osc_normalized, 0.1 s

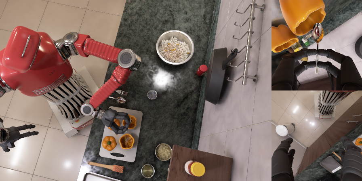R 380 -200 290, 0 0 -100, 0 100 0, 126, tips 18 -74 147, 18 74 147, -18 74 147, -18 -74 147. L 591 263 151, 81 54 -22, -34 75 57, 0, tips 18 8 130, 18 -7 130, -18 -8 130, -18 9 130. Camera 727 224 1412, -22 14 -97, 53 85 0

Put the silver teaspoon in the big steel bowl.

[0.000, 0.000, 0.000, 0.000, 0.000, 0.000, -1.00, 0.000, 0.000, 0.000, 0.000, 0.000, 0.000, 0.000, 0.000, 0.000, 0.000, 0.000, 0.000, 0.000, 0.000, 0.000, 0.000, 0.000, 0.000, 1.00, 0.000, 0.000, 0.000, 0.000, 0.000, 0.000, 0.000, 0.000, 0.000, 0.000, 0.000, 0.000]
